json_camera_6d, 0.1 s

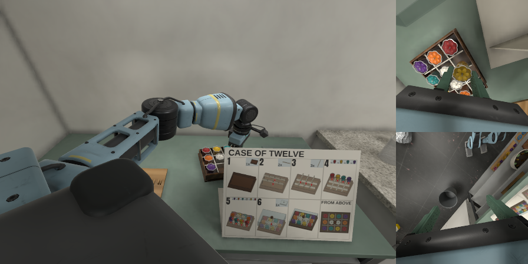R 427 324 147, -2 82 57, -74 -39 54, 110. L 168 95 708, 0 82 57, -58 47 -67, 40. Base. Head 42 35. Camera 600, 0 -82 -57
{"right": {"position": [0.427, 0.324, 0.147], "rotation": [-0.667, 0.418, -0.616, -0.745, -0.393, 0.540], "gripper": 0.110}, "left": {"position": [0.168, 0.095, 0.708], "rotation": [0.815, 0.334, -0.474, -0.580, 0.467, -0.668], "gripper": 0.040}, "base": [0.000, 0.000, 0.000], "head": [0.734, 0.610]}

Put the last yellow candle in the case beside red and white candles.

{"right": {"position": [0.427, 0.324, 0.147], "rotation": [-0.667, 0.418, -0.616, -0.745, -0.393, 0.540], "gripper": 0.110}, "left": {"position": [0.169, 0.097, 0.710], "rotation": [0.815, 0.334, -0.474, -0.580, 0.467, -0.668], "gripper": 0.032}, "base": [0.000, 0.000, 0.000], "head": [0.733, 0.610]}
